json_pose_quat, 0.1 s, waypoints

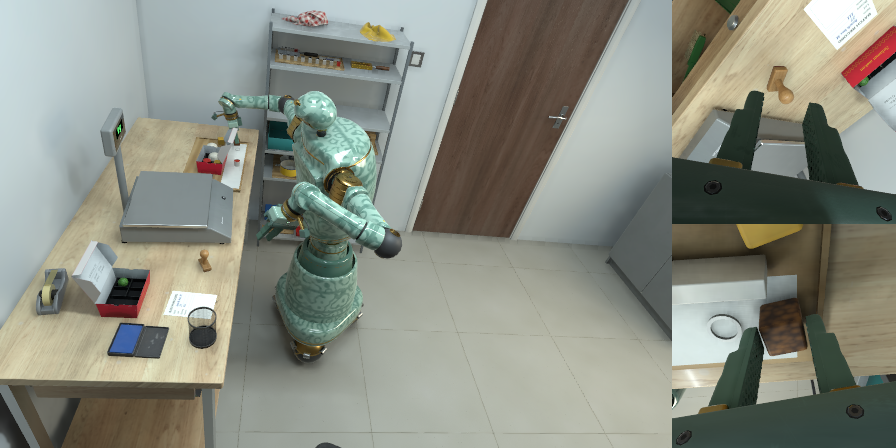R 290 -651 40, -21 3 -98, -15 -99 0, 34. L 432 358 233, 51 -21 -83, 85 22 47, 31. Base. Camera 780 1415 1157, -39 -70 -60, -91 38 15
{"right": {"position": [0.290, -0.651, 0.040], "rotation": [0.008, -0.992, 0.074, 0.106], "gripper": 0.034}, "left": {"position": [0.432, 0.358, 0.233], "rotation": [0.275, 0.616, 0.732, 0.091], "gripper": 0.031}, "base": [0.000, 0.000, 0.000]}

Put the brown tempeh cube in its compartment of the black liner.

{"right": {"rotation": [0.007, -0.992, 0.074, 0.102], "gripper": 0.028}, "left": {"rotation": [0.273, 0.617, 0.733, 0.089]}}
